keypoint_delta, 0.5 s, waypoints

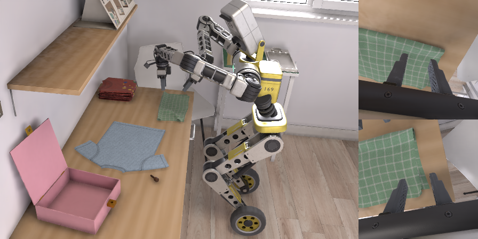R 93 948 1881, -50 87 4, 8 0 100, 41. L -29 927 1840, 10 99 -2, 9 1 100, 38. Base. Camera 1002, 3 53 85, 100 -6 0

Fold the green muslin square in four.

R500510500500501500500501500 L507531545499499500499500500
